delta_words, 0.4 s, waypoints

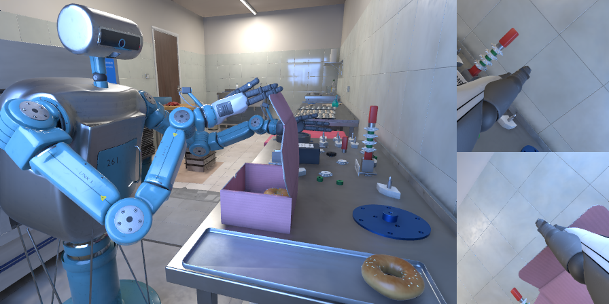R 66 48 807, 57 -10 81, 78 -25 -58, 29, tips 54 104 75, 28 143 97, 17 153 102. L 282 164 939, 31 -2 -95, -95 -7 -31, 30, tips 56 -104 74, 27 -144 97, 4 -153 102. Base. Camera 380, 0 26 97, 100 2 0

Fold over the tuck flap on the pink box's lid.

R left 22 down 69 away 7 tipaway 2 tipleft 3 close 1t502500500i499500500m477500498 L right 2 down 1 tipaway 0 open 1i500500500m500500500 B500500500
